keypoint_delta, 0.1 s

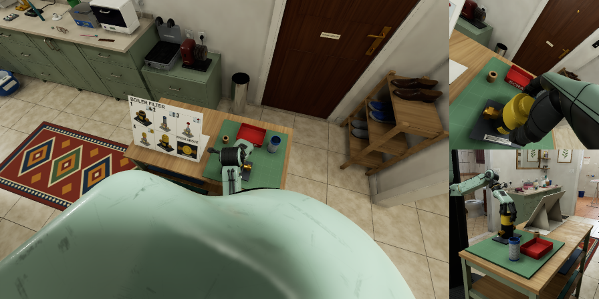R 68 784 398, 0 100 0, 51 0 86, 84, tips 19 4 149, 31 107 150, 8 108 150, -13 48 80. Camera 1800, 0 87 49, 100 0 0

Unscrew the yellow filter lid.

R499500502481500520521500477t500501500i500500500m500499500r500500499
